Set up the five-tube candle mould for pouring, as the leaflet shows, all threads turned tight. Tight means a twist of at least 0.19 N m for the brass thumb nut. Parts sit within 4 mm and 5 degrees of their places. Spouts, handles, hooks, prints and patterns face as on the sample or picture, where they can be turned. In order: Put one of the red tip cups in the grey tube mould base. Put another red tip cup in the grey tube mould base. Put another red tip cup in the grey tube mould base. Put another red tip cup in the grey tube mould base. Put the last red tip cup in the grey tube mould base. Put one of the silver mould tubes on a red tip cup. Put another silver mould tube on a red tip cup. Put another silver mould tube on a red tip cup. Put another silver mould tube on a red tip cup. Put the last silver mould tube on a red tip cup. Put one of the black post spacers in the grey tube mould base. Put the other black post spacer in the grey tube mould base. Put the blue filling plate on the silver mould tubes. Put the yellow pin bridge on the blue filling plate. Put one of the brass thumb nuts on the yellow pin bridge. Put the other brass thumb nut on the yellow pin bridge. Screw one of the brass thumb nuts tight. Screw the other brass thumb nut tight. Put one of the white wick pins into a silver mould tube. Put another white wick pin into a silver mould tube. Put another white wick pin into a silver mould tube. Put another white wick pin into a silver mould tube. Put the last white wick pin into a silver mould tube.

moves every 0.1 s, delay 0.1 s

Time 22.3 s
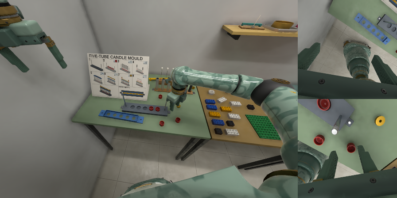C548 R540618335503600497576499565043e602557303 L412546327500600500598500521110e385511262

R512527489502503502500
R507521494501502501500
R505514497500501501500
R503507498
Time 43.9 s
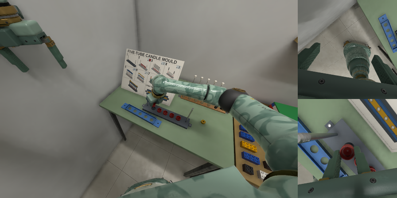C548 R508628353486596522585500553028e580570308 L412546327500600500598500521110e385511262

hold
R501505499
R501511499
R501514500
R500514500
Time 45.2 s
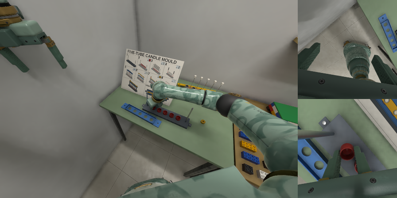C548 R509637353486596522585500553028e579574307 L412546327500600500598500521110e385511263

R499495501
R499483501
R502465501
R505455500500502500500
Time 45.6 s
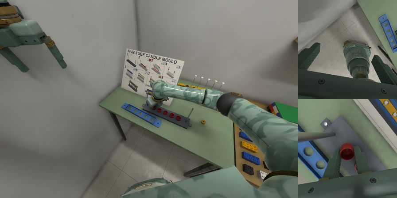C548 R508634352486596522585500553028e580573307 L412546326500600500598500521110e385511262

R508462500499507500500
R509475501498512499500
R509486501497516499500
R509492500497518500500
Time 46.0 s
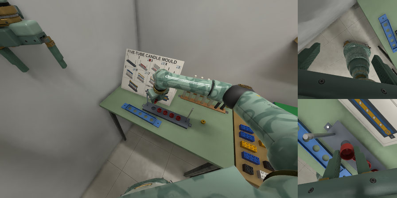C548 R511619353488597522590501544028e583565310 L412546327500600500598500521110e385511262

R510495500497519500500
R511498500497519500500
R511500501497519500500
R511502500497519500500
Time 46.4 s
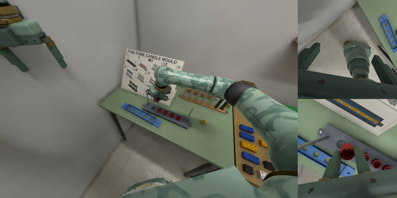C548 R515617353494598520598502518028e583562310 L412546327500600500598500521110e385511262

R511503500497519500500
R510504500497519499500
R507504500497519499500
R505505499497519500500
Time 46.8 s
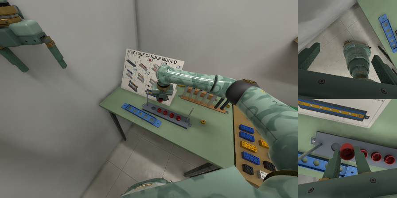C548 R520618353500599516599502489028e584561311 L412546327500600500598500521110e385511262

R503505499498519500500
R502505500498519500500
R500504500498519501500
R498504499498519501500
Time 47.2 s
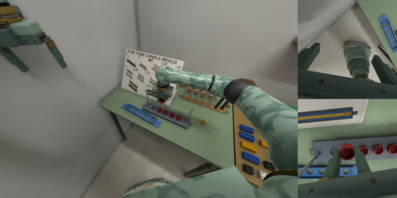C548 R522621353504599511592501461028e582561311 L412546327500600500598500521110e385511262

R496504499498519502500
R496504499498519503500
R496504499498519503500
R495504499499519503500
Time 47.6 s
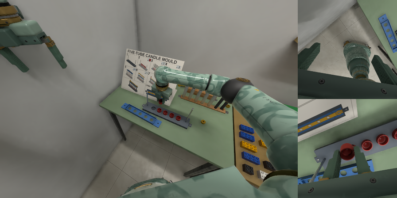C548 R520623353503600506577501436028e579561312 L412546327500600500598500521110e385511262

R493503499499519503500
R493504499499519502500
R493504500499519502500
R492504500498519503500
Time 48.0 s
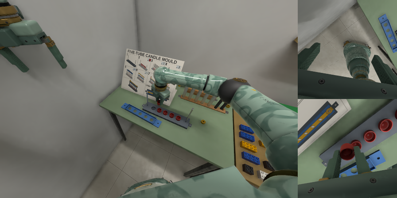C548 R517625353500600502553502415028e577562313 L412546327500600500598500521110e385511262

R491504499498518503500
R491504499499518503500
R492504499499516502500
R493503499499513502500
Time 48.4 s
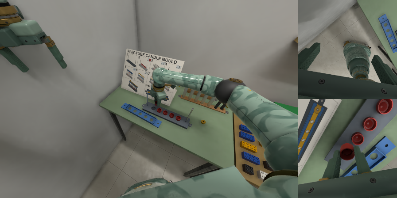C548 R514627353497600500531501405028e575562313 L412546327500600500598500521110e385511262

R495502499500509501500
R497501500500506501500
R498500500
R499499500500501500500
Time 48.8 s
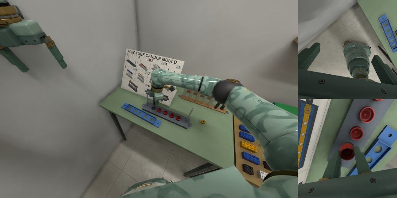C548 R512628353495600500516500401028e573563313 L412546327500600500598500521110e385511262

hold
hold
R498505499
R494511498
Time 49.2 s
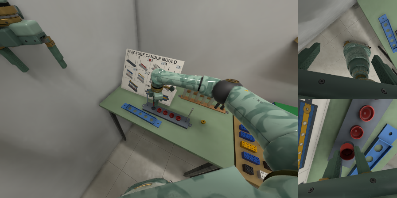C548 R511628353495600500515500401028e572563313 L412546327500600500598500521110e385511262

R493514498
R493514498
R496512499
R498510499
